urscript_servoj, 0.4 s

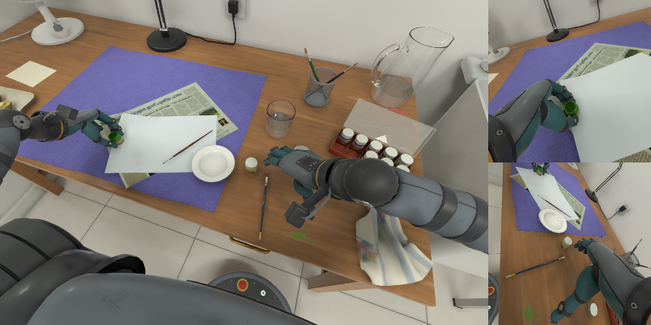R joints 64 40 -81 129 47 -66 40, 351 0 828, 0 0 -100, 64 77 0, 96, tips 15 -29 113, 21 123 113, 4 123 114, -12 124 110, -28 118 91. L joints -32 59 37 87 82 -52 2, 366 496 786, 13 -32 -94, -92 -39 0, 23, tips 15 -27 125, 24 -66 125, 6 -65 125, -10 -41 61, -21 -40 55. Torso joints 656. Camera 118 25 1282, 50 17 -85, 32 -95 0
servoj([1.1220, 0.7022, -1.4167, 2.2578, 0.8139, -1.1572, 0.7050]) # right
rq_move(0) # right
set_thumb([0.015, -0.029, 0.113]) # right
set_index([0.021, 0.123, 0.113]) # right
set_middle([0.004, 0.123, 0.114]) # right
set_ring([-0.012, 0.124, 0.110]) # right
set_little([-0.028, 0.118, 0.091]) # right
servoj([-0.5549, 1.0222, 0.6447, 1.5223, 1.4362, -0.9086, 0.0382]) # left
rq_move(193) # left
set_thumb([0.015, -0.027, 0.125]) # left
set_index([0.024, -0.066, 0.125]) # left
set_middle([0.006, -0.065, 0.125]) # left
set_ring([-0.010, -0.041, 0.061]) # left
set_little([-0.021, -0.040, 0.055]) # left
set_torso([0.656])

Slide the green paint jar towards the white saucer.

servoj([1.1223, 0.7014, -1.4172, 2.2586, 0.8132, -1.1589, 0.7064]) # right
set_thumb([0.015, -0.030, 0.113]) # right
set_middle([0.004, 0.124, 0.114]) # right
set_little([-0.029, 0.119, 0.090]) # right
servoj([-0.4513, 1.0686, 0.5189, 1.4938, 1.5109, -0.9209, -0.0579]) # left
rq_move(232) # left
set_thumb([0.015, -0.033, 0.123]) # left
set_index([0.024, -0.063, 0.125]) # left
set_middle([0.006, -0.064, 0.125]) # left
